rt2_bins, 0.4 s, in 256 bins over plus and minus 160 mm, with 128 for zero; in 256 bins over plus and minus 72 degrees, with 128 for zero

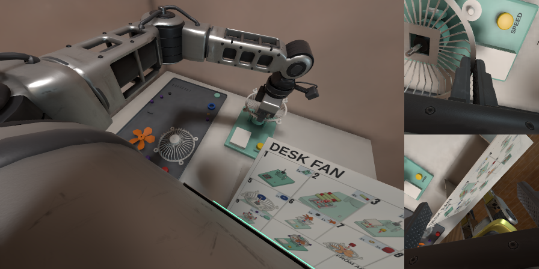R 325 -270 456, 0 0 -100, -58 -82 0, 110. L 475 25 139, 6 1 -100, -100 -6 -6, 6. Base. Head 32 57. Camera 99 37 509, 46 29 -84, 53 -85 0

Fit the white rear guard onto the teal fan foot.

0 128 128 128 128 128 128 0 128 128 117 128 128 128 255 128 128 128 128 128
